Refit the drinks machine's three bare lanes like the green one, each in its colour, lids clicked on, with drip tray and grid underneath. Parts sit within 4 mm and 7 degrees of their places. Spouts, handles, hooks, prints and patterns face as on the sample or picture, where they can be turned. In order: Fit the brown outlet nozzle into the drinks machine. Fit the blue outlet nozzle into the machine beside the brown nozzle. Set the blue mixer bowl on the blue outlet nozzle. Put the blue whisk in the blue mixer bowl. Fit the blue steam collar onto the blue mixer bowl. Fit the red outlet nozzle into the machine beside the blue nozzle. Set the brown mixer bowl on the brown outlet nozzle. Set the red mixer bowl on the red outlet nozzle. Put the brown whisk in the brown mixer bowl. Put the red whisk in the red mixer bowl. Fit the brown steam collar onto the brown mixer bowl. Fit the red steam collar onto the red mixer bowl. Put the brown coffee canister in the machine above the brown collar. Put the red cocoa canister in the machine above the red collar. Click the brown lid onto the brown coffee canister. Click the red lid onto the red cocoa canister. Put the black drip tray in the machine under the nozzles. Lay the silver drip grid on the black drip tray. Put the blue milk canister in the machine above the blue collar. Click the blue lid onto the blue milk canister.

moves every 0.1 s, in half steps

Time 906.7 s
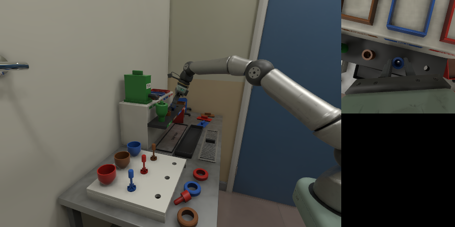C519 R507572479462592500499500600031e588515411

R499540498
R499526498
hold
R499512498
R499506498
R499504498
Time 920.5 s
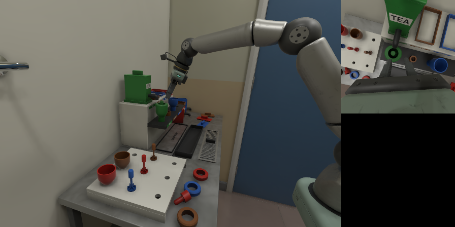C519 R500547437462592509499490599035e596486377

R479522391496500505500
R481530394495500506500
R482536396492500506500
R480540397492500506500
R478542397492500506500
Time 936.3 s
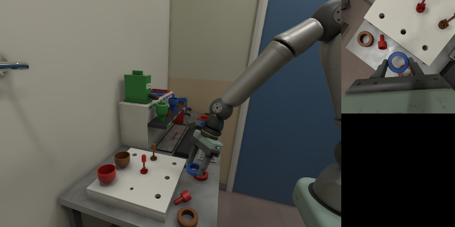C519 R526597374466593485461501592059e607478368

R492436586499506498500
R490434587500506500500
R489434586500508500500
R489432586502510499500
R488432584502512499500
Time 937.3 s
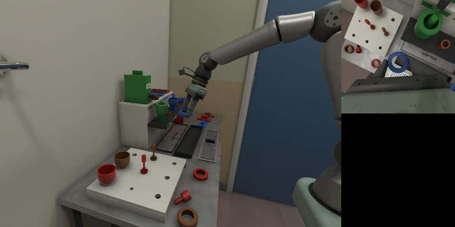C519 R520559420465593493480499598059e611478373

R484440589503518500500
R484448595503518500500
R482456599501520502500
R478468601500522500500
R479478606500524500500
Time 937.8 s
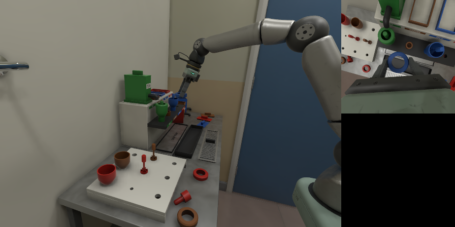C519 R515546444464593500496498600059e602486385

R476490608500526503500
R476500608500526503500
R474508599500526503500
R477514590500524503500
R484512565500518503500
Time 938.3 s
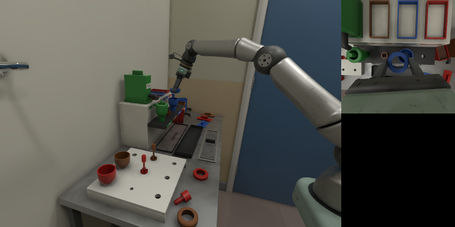C519 R509546474464593508522500598059e589506403

R488508541500510503500
R496502518501504502500
hold
R499498498
hold
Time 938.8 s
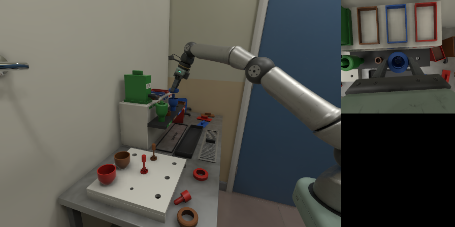C519 R507547480464593510527500596059e586513407

hold
hold
hold
R500508500
R500520500
R500534500
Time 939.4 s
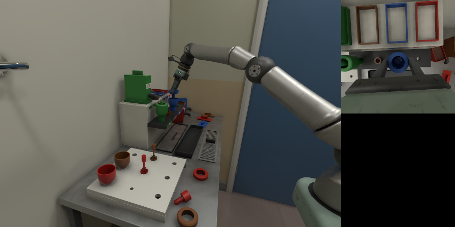C519 R507549480464593510527500596059e587512407

R502542499
R502538499
R500530500
R500524500
R500522500
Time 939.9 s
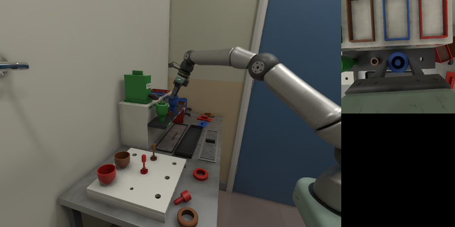C519 R507557480463592511527500596059e588509405

R498520501
hold
R498510501
R498504501
hold
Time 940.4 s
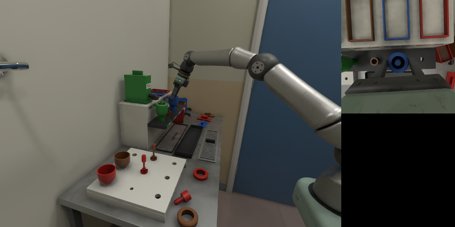C519 R507558480464593510527500596059e588509405

R500502500
hold
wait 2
R500502500500500500514
hold
hold
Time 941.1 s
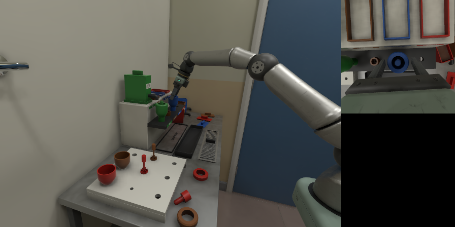C519 R507558480464593510527500596073e588509405

hold
R500500500
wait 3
R503486500
R506470498500502500500
R511454492498504501500
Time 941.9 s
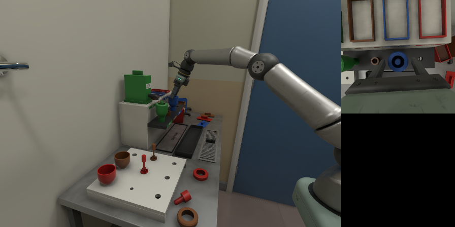C519 R508555479464593510527500596073e588509405

R514448485497508500477
R515460474493518498500
R511480462489526498500
R511494454487532500500
R510498453487536500500
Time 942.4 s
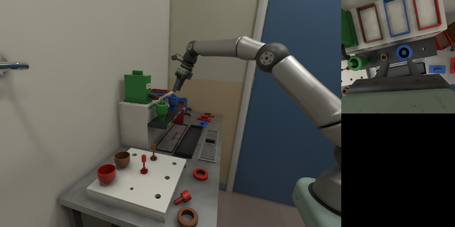C519 R511547471466594510545507589050e591500398

R507500450487536500500
R508504451486536498500
R510508447484536499500
R509510446486536501500
R507514442487536500500
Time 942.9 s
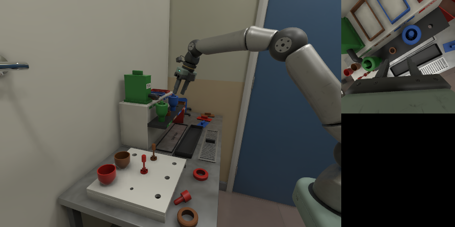C519 R514548457470595509573517566050e594491386

R506522438486534498500
R507532432484534499500
R506538428486536501500
R504544425488536501500
R504546425488536501500
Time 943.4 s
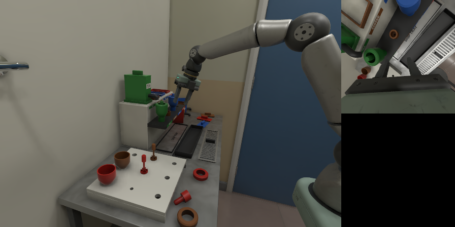C519 R515557438472596507590524536050e598484375

R504546425486536501500
R504544425486536501500
R504546425486534501500
R505546424486534501500
R505544424486536501500
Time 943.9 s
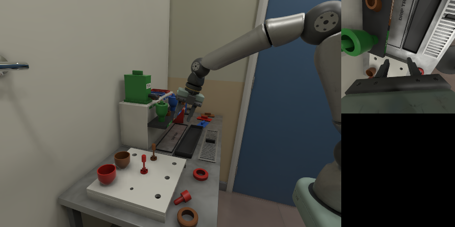C519 R516570417473596503596527500050e600480365

R504542422486536501500
R502542423487536500500
R502542423488536501500
R505540424487536502500
R505540424486536501500
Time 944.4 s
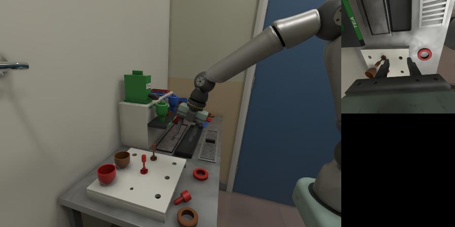C519 R518581396472596501589526464050e601478358

R504538422486536501500
R506538421486534501500
R506536421486534501500
R504534422486536501500
R506534421486536501500
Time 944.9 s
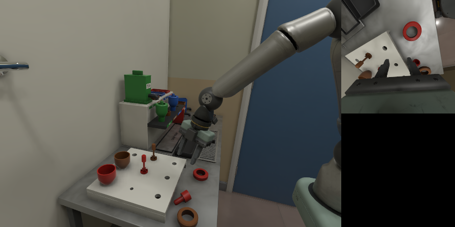C519 R519591376472596498574520436050e601478351

R506534421486536501500
R504532425487534500500
R505526434489530498500
R503520450490522500500
R502512469494514502500
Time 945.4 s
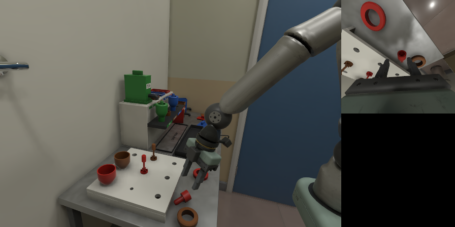C519 R520600356470595495549511413050e599479344

R501506484
hold
hold
hold
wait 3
R497510500500500497500
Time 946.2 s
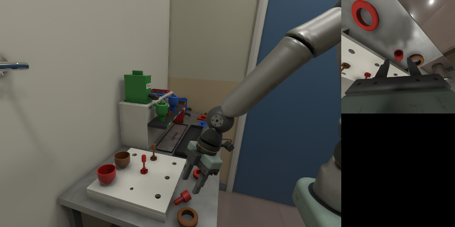C519 R520600354470595495546510412050e599479343

R493522500
R493536500502502499500
R493542500502502499500
R494538499
R497528500
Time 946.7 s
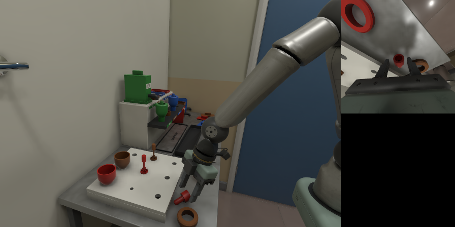C519 R519608354471596496546510412050e591483343

R500514500
hold
hold
R500500500500500500460
R500500500500500500460
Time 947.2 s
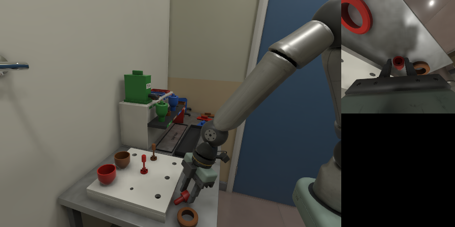C519 R518611354471596496546510412031e590484343

R500500500500500500464
hold
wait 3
Re502500509
Re502498519
Re501498524
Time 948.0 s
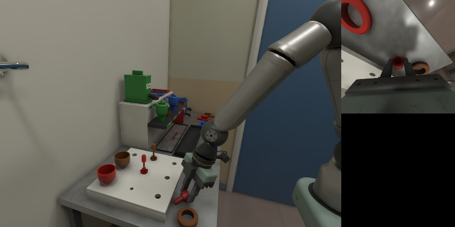C519 R519611354471596496546510412031e590483345

R502494499
R506482498
R513466498500498500500
R521448502500494497500e550474503
R532432509501486494500
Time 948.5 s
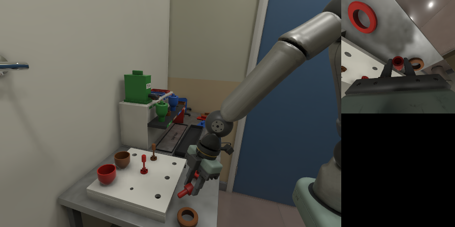C519 R521604353472596496548510413031e597480347

R542422519503476490500
R548416527503468488500
R550412530503464488500
R550412530503464488500
R548412531503464488500
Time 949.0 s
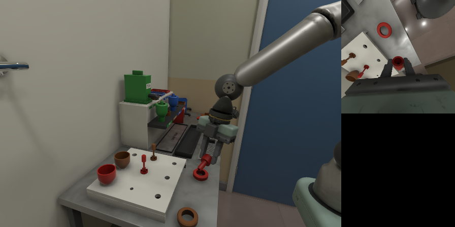C519 R535578361484598492574506433031e617472349

R550414533502464486500
R550412533502464486500
R550412533505464486500
R550414537509466488500
R550418547513468490500
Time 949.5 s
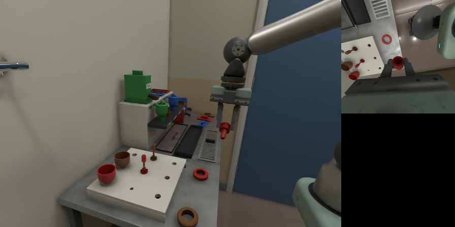C519 R549554371497600495592500460031e633470350

R552426559518468494500
R548436567523472498500
R544446572528478501500
R539458576531482504500
R535468576533484508500
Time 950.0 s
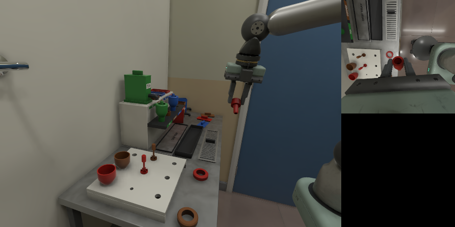C519 R560540388496599515598506481031e647470348

R531476574534488509500
R527482572534492512500
R524488572535492514500
R522490573535492514500
R518492574534494515500
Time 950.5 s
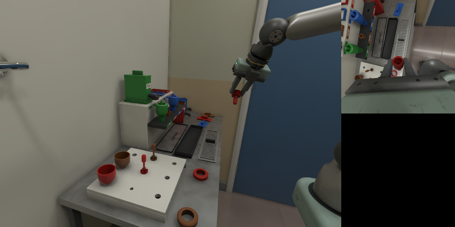C519 R568535410482586548597523496031e660472345

R513494578534492515500
R508496581534490515500
R501500584534488512500
R490504590533484510500
R476510595529480508500
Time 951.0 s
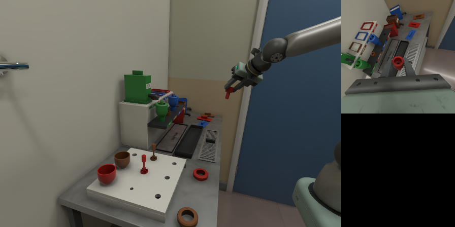C519 R568535434465565568593532517031e660472342

R466518595526478505500
R452524593523476500500
R452524576516478498500
R466518548509484498500
R478510527504490499500
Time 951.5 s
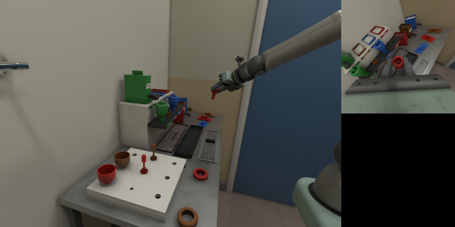C519 R558540453453554569588528538031e640470350

R483508520502494499500
R483508520502494499500
R483506520502494499500
R483512520502494499500
R482512519502492499500
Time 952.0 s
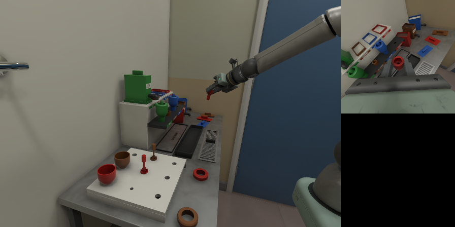C519 R553543458449554567586526544031e633470355

R471512532505490496500e454506522
R454520555511482494500
R434530569511476492500
R437532580510476493500
R436534578510474493500
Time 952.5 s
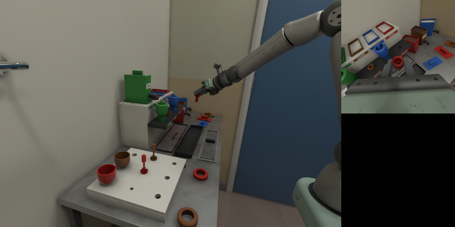C519 R539550475440553560577516562031e613475366

R433534578510474493500
R433534578510474493500
R433534578510474493500
R435534576510474493500
R440532570510476493500
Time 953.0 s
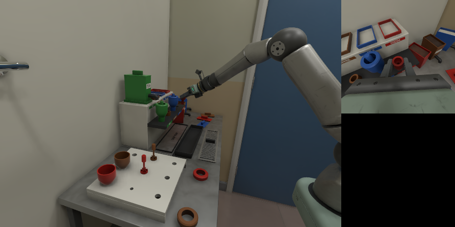C519 R521560495431553549560505580031e593492387

R452528559509480496500
R467518542506486498500
R484508525504494499500
R494502509502498499500
hold
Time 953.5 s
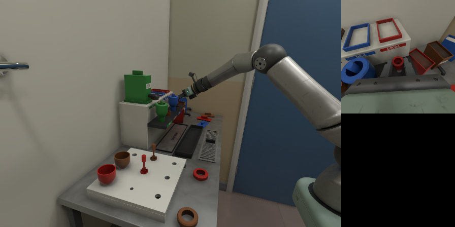C519 R514564503428553544552500585031e587502397

hold
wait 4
R499502498
R499506498
R499518498
R502530499
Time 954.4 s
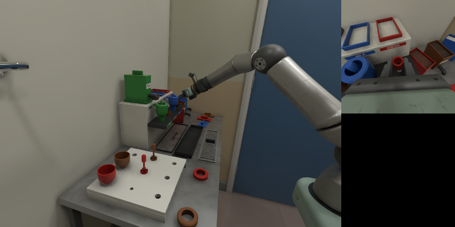C519 R514565503428553544552500585031e587503397

R501538502
R501548502
R498552501
R500540500
R498526501
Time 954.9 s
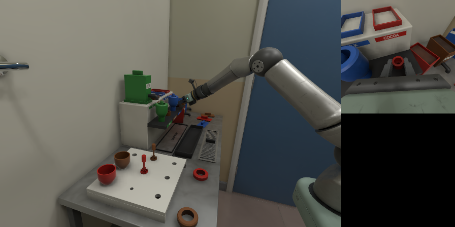C519 R514573503427552545553500585031e587505400

R498518501
R498512501498500497500
R498504501
hold
hold
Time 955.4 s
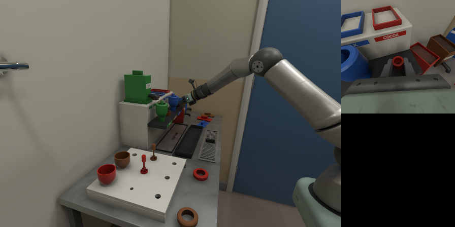C519 R514573503428553544552500585031e587505400

hold
hold
hold
R498504501500500500514
hold
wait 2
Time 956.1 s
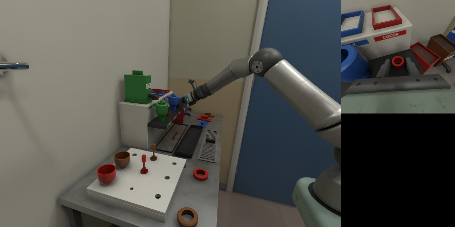C519 R514574503428553544552500585045e586505400

hold
hold
R506488495
R514476489
R526462478
R535458466499496498500
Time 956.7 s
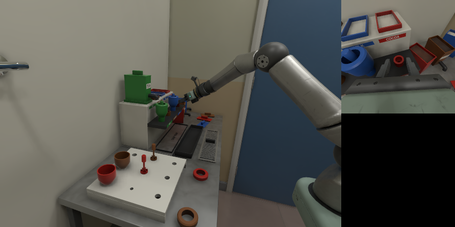C519 R518568499427553544552500585045e589501397

R538474441500488497500
R538500421502482496500
R538516407502478496500
R536522401502476496500
R530522397503476498500
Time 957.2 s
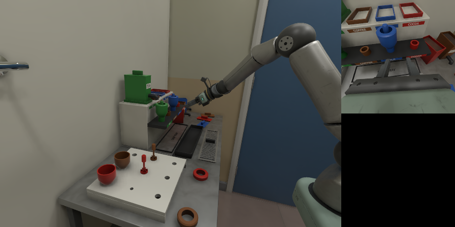C519 R528568479423554533538497592045e598488387

R522518393504478499500
R510510393507482502500
R496502391509488506531
R479494396511494512500
R467488400514498515500
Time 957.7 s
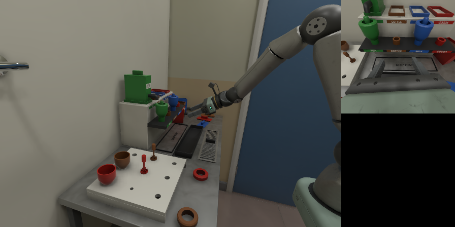C519 R528570447416546527526490596076e607480375

R456484405514502515500
R449482408512504516500
R441486412510504513500
R438492417508504507500
R433500420503502500500e479502458
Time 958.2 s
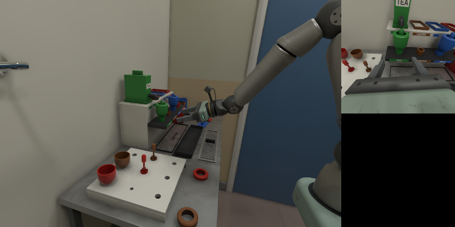C519 R513566422413535534530484594076e607477363

R428508424498502494500e474504462
R423516428494500485500
R422524433490500480500
R419530438486498475500
R417536440484498469500
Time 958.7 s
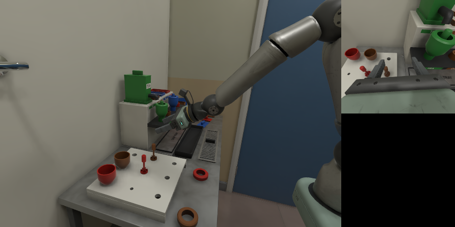C519 R493571405419550531528486595076e598480356

R418536444483498468500
R420536443483496468500
R422536446480498467500
R424534445480498467500
R428532447484496469500
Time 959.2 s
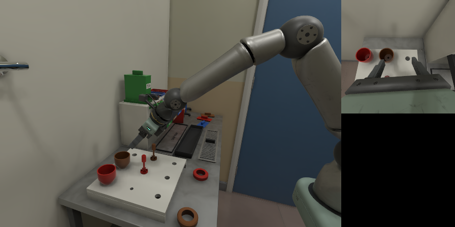C519 R469582388440578517522496597076e583489363

R434528452485496474500
R451522464488498481500
R471514482493500488500
R487504490
hold
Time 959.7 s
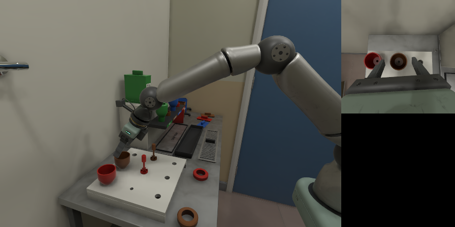C519 R460586381451587510521500598076e571501366

hold
hold
hold
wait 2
R498512501
R498524501
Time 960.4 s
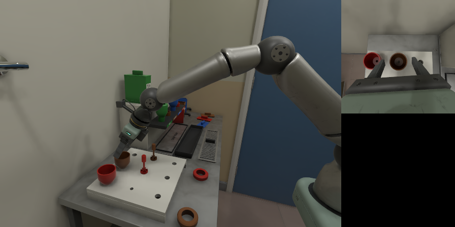C519 R460588381451587511521500598076e571501366

R497538502
R496544501
R496540501
R497526500
R497514500
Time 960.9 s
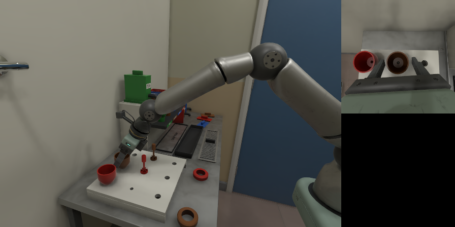C519 R459597382451587510521500598076e568505367

hold
hold
R501498502500500500460
R500500500500500500460
R500500500500500500460
R500500500500500500490
